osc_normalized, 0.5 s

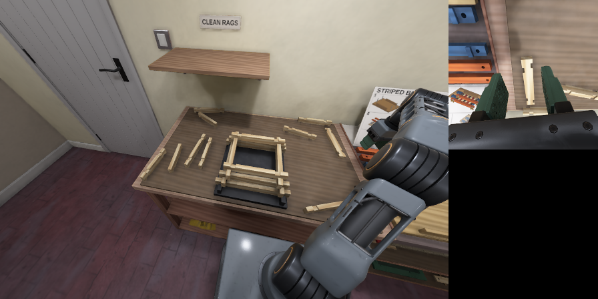R 533 -310 974, 7 1 -100, -18 98 0, 46. Base. Camera 18 181 1398, 66 13 -74, 20 -98 0

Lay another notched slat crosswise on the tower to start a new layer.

[0.637, 0.078, -0.333, 0.035, -0.189, -0.087, 0.01, 0.000, 0.000, 0.000]
